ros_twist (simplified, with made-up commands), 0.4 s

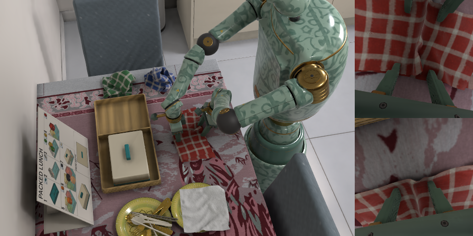R 504 27 17, -9 1 -100, 1 -100 -1, 50. L 389 21 19, 37 1 -93, 2 -100 0, 50. Base. Camera 697 1174 1629, -10 -61 -79, -98 19 -1

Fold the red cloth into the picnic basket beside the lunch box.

right_twist: {linear: {x: -0.002, y: 0.000, z: -0.007}, angular: {x: 0.00, y: 0.00, z: 0.00}}
right_gripper: {position: 0.050}
left_twist: {linear: {x: 0.002, y: 0.000, z: -0.007}, angular: {x: 0.00, y: 0.00, z: 0.00}}
left_gripper: {position: 0.050}
cmd_vel: {linear: {x: 0.000, y: 0.000}, angular: {z: 0.000}}
